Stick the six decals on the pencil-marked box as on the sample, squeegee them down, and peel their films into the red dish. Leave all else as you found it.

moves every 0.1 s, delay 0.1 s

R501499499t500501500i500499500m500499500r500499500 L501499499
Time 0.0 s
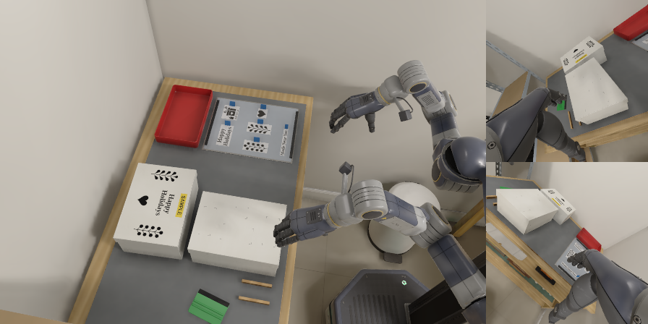C557 R585742438500600500400500502096t515488623i521606624m504606625r487607622l472604602e659746463 L538737352500600500600500498096t515512623i521394624m504394625r487393622l472396602e619738357

R497500497500498501500t500509501i500491501m500491500r500491500l500493504 L499501499501498500500
R491502493499496502500t500511501i500487501m500488500r500488500l500491505 L494504498502495499500
R481504488498493503500t500515501i500486501m500488500r500488500l501491504 L488509497504492498500
R472506484497489505500t500513500i500488500m500488500r500488500l501490504 L482513497505488497500
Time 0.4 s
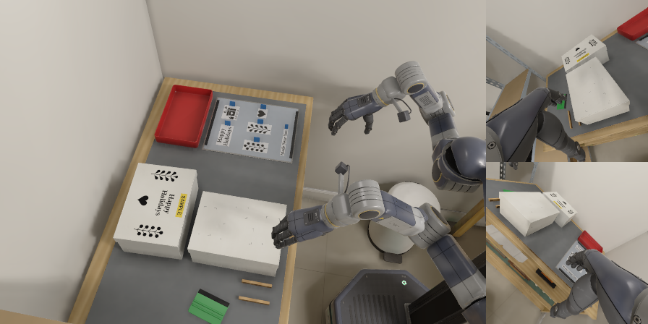C557 R580743436498600498400498496080t515499624i521593626m504595625r487595622l472596607e655748463 L535739352502600503600498505096t515512623i521394624m504394625r487393622l472396602e617738356

R466508481496486506500t500506501i500498500m500499500r500493500l500495502 L479516497506485496500
R463509479496485507500t501519500i500491500m500494500r500494500l500494502e473516496 L477517497507483496500
R462508478496485508500t500502500i500500499m500499500e474515495 L477517497507483496500
R462508478496485508500t501515499i500492500m500494500e473515494 L478517496507484496500
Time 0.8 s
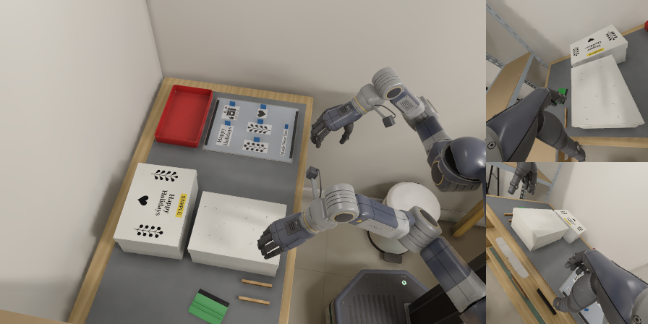C557 R563747427489599490404487475056t516515625i521584626m504588625r488587622l473588609e643754462 L525747352506599514595490528096t515512623i521394624m504394625r487393622l472396602e610738353

R462508478496485507500t499493499i500501500m500497500e472514493 L478517496507484496500
R462509478496485507500e471514491 L478516496507483496500
R462509479495485508500i500503500e472513489 L478516496506483496500
R462509479495485508500 L478517497506483496500
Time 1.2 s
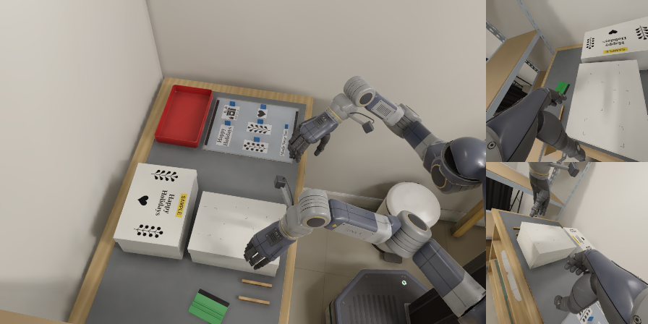C557 R545751418482596480414475455061t515509624i521585626m504586625r488586622l473588609e631760458 L514754351508596525584480550096t515512623i521394624m504394625r487393622l472396602e602736349

R461508479496485508500t500499500 L478517497507484496500
R461508479496485507500 L480516497507485496500
R462509478496485507500 L484512497505487497500
R462509478496485508500 L489508498503491499500
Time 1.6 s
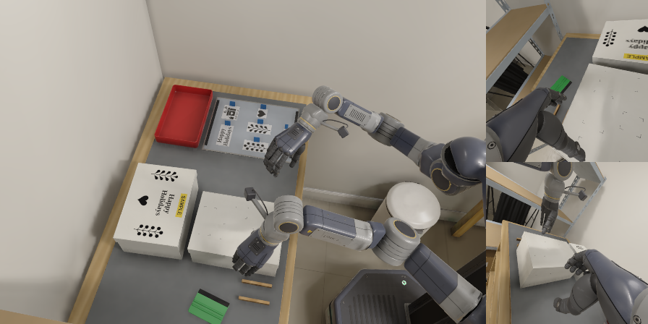C557 R527756408479593469430464438062t515508624i521585625m504586625r488586622l473588609e616763452 L505761351507593536570470565096t515512623i521394624m504394625r487393622l472396602e594734343

R462508479496485508500e466497482 L495504498502495500500
R462508479496485508500e464492481
R463508480496485507500e463490478
R465508481496486507500e463487476 L501500499
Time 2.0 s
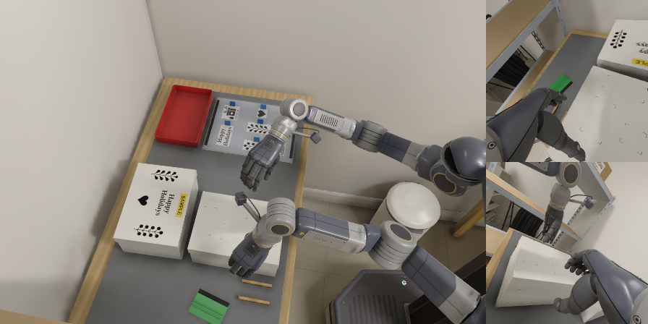C557 R510760399477588458451453427062t515508624i521585625m504586625r488586622l473588609e601760443 L503763351506592538566468568096t515512623i521394624m504394625r487393622l472396602e593734342

R471506484497489506500
R481504489498493504500
R491502494499497502500
R498500497500499501500
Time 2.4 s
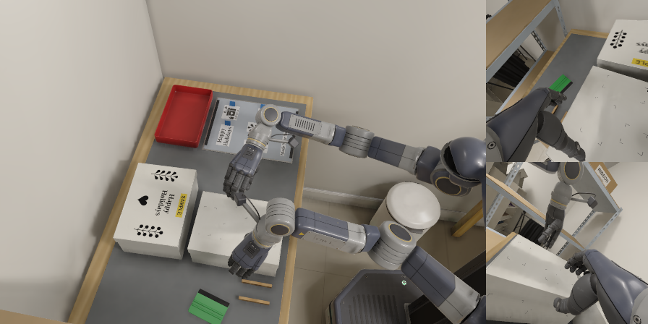C557 R500762394478585452463447423062t515508624i521585625m504586625r488586622l473588609e591755436 L503763351506593538567468568096t515512623i521394624m504394625r487393622l472396602e593734342

R501499499
hold
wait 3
R502499499 L502498498
hold
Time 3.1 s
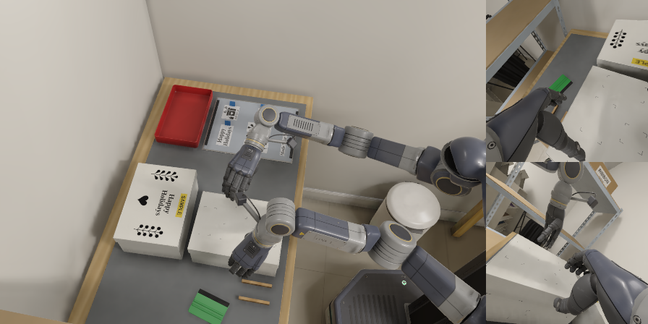C557 R500762394478585452464447423062t515508624i521585625m504586625r488586622l473588609e591755436 L503763351506593537567468568096t515512623i521394624m504394625r487393622l472396602e593734342

L502499498
hold
hold
R502503497 L501504500
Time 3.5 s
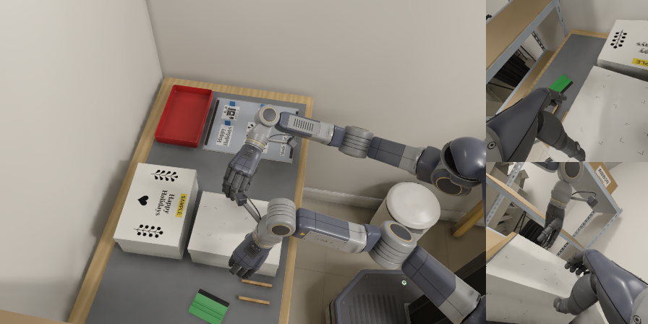C557 R500762394478585452463447423062t515508624i521585625m504586625r488586622l473588609e591755436 L503763350506593537567468568096t515512623i521394624m504394625r487393622l472396602e593734342

R501508495 L502509502
R500514493 L503514505
R500516491 L503516507
R501512491 L503513508
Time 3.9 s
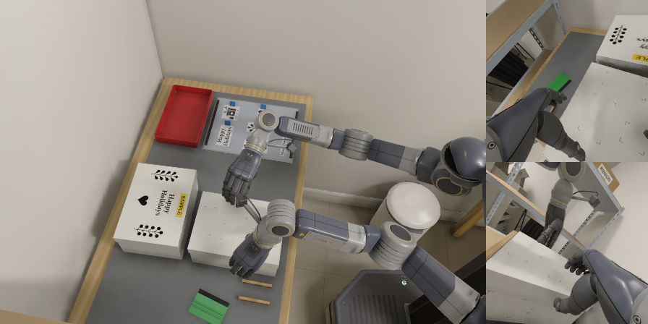C557 R500767392478585452463447423062t515508624i521585625m504586625r488586622l473588609e591759434 L504768353506593537567468568096t515512623i521394624m504394625r487393622l472396602e594737343

R500507490 L502507507
R500502491 L503502506
R501499492 L503499505
R501494495 L502494503
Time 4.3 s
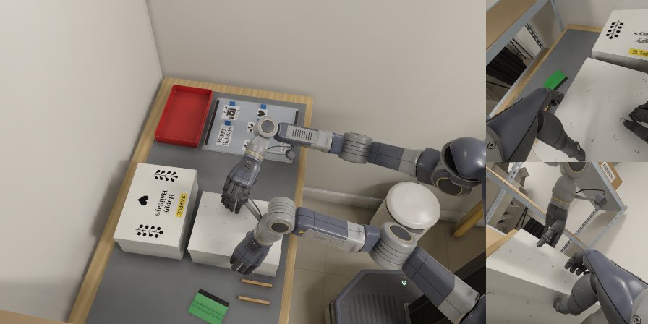C557 R499769389477585452463447423065t514506624i521585625m504586625r488586622l473588609e591760433 L504770356506593537566469568096t515512623i520392623m504394625r487393622l472396602e595738343

R501490496 L502490501i501503501e496489500
R501486497t502505501 L502487500
R502485498t502506501 L502486500i501504502
R502489498t503508501 L502490500i502505502
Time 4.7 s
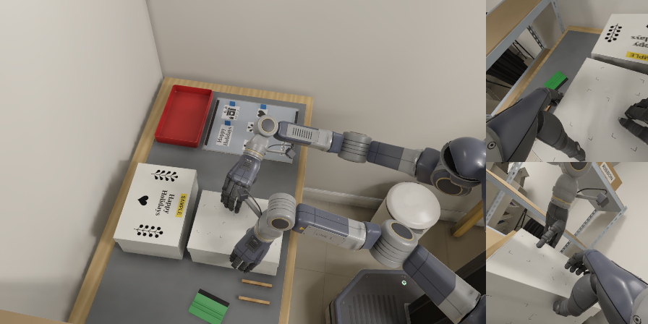C557 R499765388478585453463448423067t514503624i521585625m504586625r488586622l473588609e590758433 L504766356506593537566468568096t515512623i520391623m504394625r487393622l472396602e594735343

Rt503509501 Li502506502
Rt503510500
Rt503511500 Li502505502
Rt503512500
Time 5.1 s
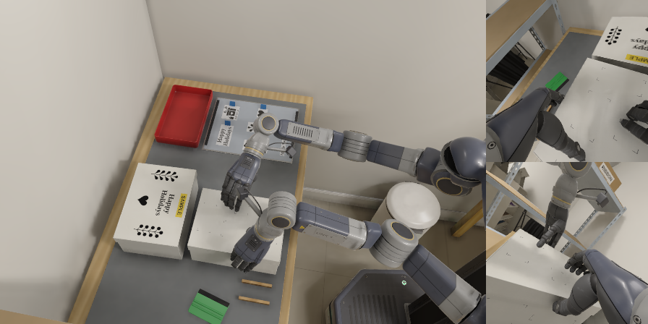C557 R499764389478585453463448423067t514503624i521585625m504586625r488586622l473588609e590758434 L504765356506593537566469568096t515512623i520395624m504394625r487393622l472396602e594734343

Rt503513500 Li502503501
Rt503513500
Rt503513500
Rt503514500
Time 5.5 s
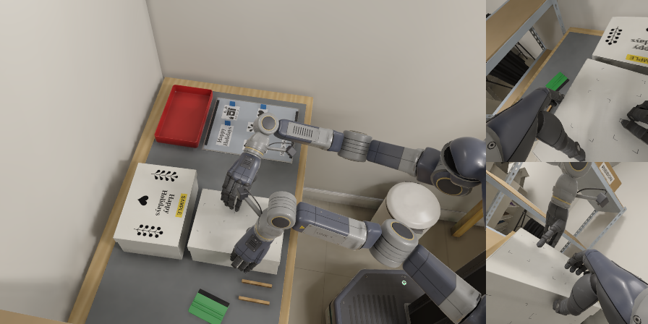C557 R499764389478585453463448423065t514505624i521585625m504586625r488586622l473588609e590758434 L504765355505593537566469568096t515512623i520394624m504394625r487393622l472396602e594734343

Li503504501
Rt503514500
Rt504514500
Rt504515500
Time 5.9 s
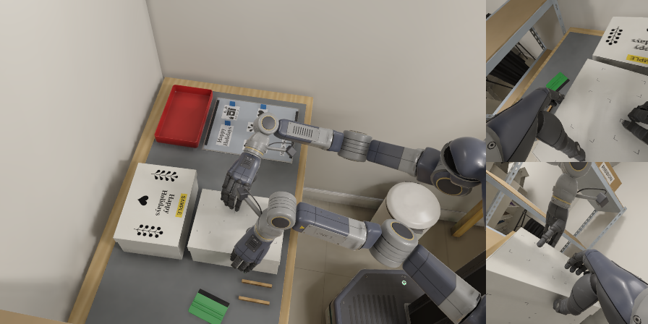C557 R499764389478585453463448423065t514506624i521585625m504586625r488586622l473588609e590758434 L504765355505593537566469569096t515512623i521395624m504394625r487393622l472396602e594734343

Rt504515499 Li503503501
R503497498499501501500t504515499 L503499505501503500500
R507498502t504515499 L505499509501505500500i503502501
R513498507499502500500t504515499 L508500515501507500500
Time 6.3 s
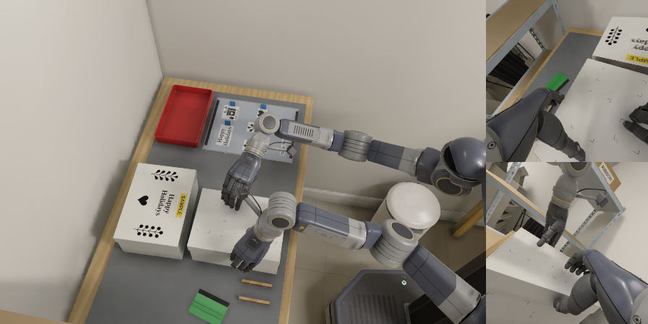C557 R500765390477585453463448423062t515508624i521585625m504586625r488586622l473588609e592759435 L505765356506593537567469567096t515512623i521394624m504394625r487393622l472396602e594734343

R519497514499503500500e517508514 L511500522501509500500
R525498521499504500500 L513499528501512500500i502506502
R530498525499505500500 L515498533500514500500
R532497527499506500500t503512500 L516499536500515500500i502508503
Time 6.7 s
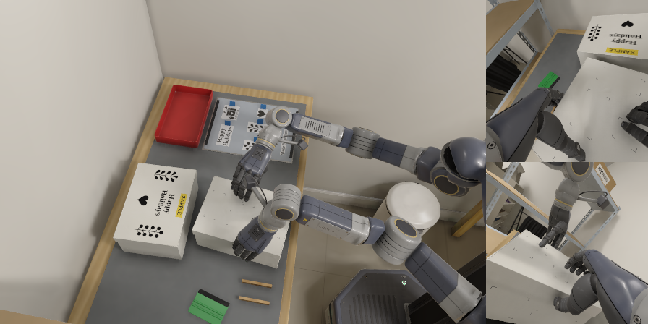C557 R508765398475585454459448426060t516510624i521585625m504586625r488586622l473588609e599762440 L508765365511593536575468559096t515512623i522390623m504394625r487393622l472396602e596734345

R533497529499506500500 L517499538501516500500i502509503
R533498528499505500500t502511500 L517499537501516500500i501511504
R531499526500505500500t501511500e530511509 L517500537501516500500i501511504
R526503522500505500500t501510500e526509507 L515503532501514500500i501511504
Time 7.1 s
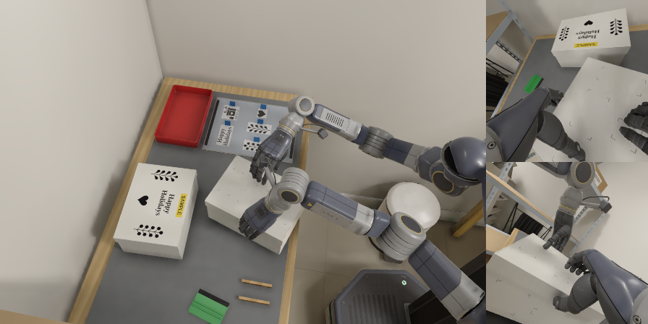C557 R524764413470585457451448430061t517509625i521585625m504586625r488586622l473588609e616770446 L515765381519593532586469540096t515512623i521391623m504394625r487393622l472396602e600733347

R518509513t500511500 L512509523501510499500i502511504
R510511505499501500500 L508512514501506499500i502510503
R503510500t500512499 L505511507
R500506497500500501500t500513499 L505508504
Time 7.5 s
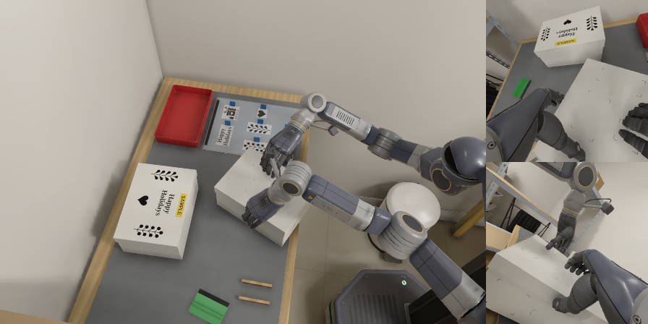C557 R529769418469585458449448432064t516507625i521585625m504586625r488586622l473588609e622774446 L517770387522593531589468533096t515512623i521396625m504394625r487393622l472396602e600734348

R500502496
Rt500513499
Rt500513499 Li503506502
hold
R501500499 L504501502i503505502
